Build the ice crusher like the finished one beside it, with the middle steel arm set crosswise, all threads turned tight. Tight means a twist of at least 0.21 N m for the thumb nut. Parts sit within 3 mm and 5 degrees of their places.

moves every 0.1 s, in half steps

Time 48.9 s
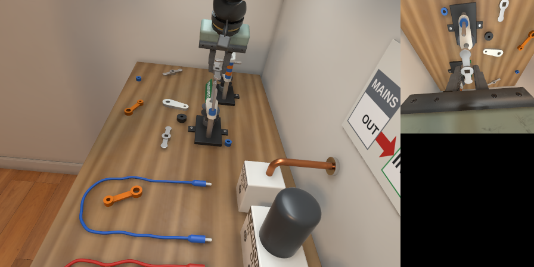C540 R519576408501595531400500504024e448499336

R500520500
R500522500
R500524500
R500528500
R500530500
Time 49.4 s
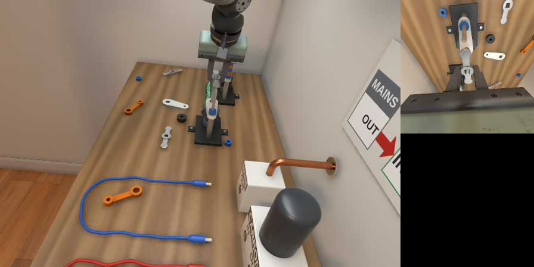C540 R519583408501595531400500503024e450501337

R500538500
R500550500
R500554500
R500548500
R500538500
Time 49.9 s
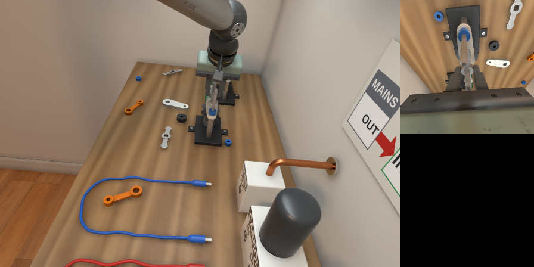C540 R519595408501595531400500503024e452507338

R500526500
R500510500
hold
hold
R500502500501500502511
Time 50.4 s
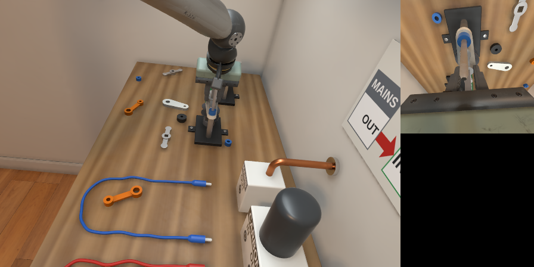C540 R519599408501595531400500503024e452508338

hold
hold
hold
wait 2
R500472500
R500442500
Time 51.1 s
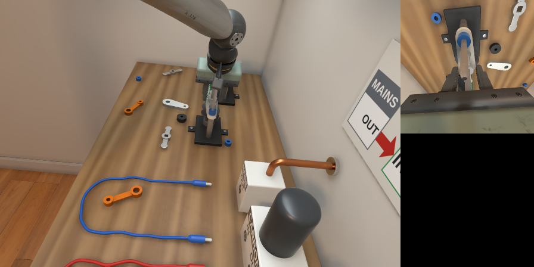C540 R519598408500595531400499503035e452508338

R500414500
R498400497499502498500
R488396484497508499500e466438492
R475408464494516501500
R455452438492524502500
